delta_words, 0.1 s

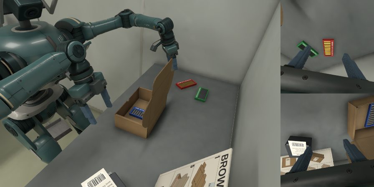R -120 396 417, 31 94 -14, 43 -1 90, 78. L 184 427 834, 30 95 6, -20 0 98, 80. Base. Camera 596, 2 60 80, 100 -3 0

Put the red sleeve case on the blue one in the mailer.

R right 0 L right 41 down 25 away 18 ccw 6 tipright 1 B500500500
